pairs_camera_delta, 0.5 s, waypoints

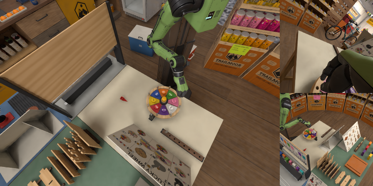R 268 2 838, 1 56 83, 32 78 -53, 4, tips 15 38 124, 24 56 125, 6 57 125, -10 40 66. Base. Camera 849, -6 -46 -89

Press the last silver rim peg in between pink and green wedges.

position x=-34 y=+63 z=-50 rotation rx=-0.4 ry=+4.2 rz=+9.5 grip=+26 thumb thumb_x=+0 thumb_y=-13 thumb_z=+0 index index_x=+0 index_y=+12 index_z=+0 middle middle_x=+0 middle_y=+12 middle_z=+0 ring ring_x=+0 ring_y=+0 ring_z=+0
